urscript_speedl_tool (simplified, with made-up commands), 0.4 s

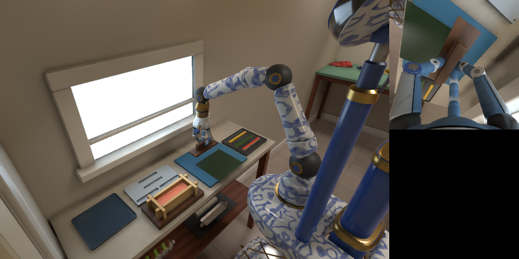R 31 653 920, 0 100 1, -70 0 72, 11, tips 0 -29 146, 5 3 147, -6 3 146. Base. Camera 798, -1 54 84, 100 1 0

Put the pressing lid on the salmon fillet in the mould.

speedl(in_tool([0.190, -0.057, 0.000, 0.00, 0.00, 0.00]), a=5)
rq_move(239)
set_thumb([0.000, 0.000, 0.000])
set_index([0.000, 0.000, 0.000])
set_middle([0.000, 0.000, 0.000])
set_base([0.000, 0.000, 0.000])
